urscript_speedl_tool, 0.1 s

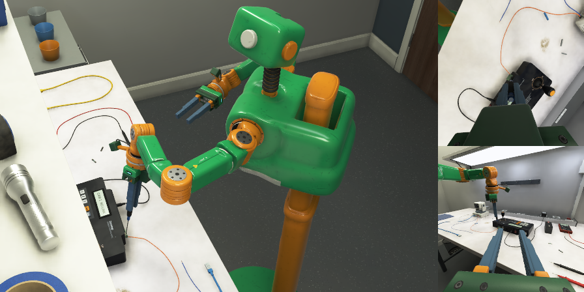R -57 1166 1396, -63 10 -77, -76 9 64, 35. L -187 1219 1080, -15 97 -20, -46 -24 -86, 12. Camera 1353, 3 68 74, 100 -4 0

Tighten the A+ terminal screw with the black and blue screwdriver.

speedl(in_tool([0.000, 0.000, 0.000, 0.00, 0.00, 0.00]), a=5) # right
rq_move(144) # right
speedl(in_tool([-0.010, 0.009, 0.003, 0.00, 0.00, 0.00]), a=5) # left
rq_move(255) # left
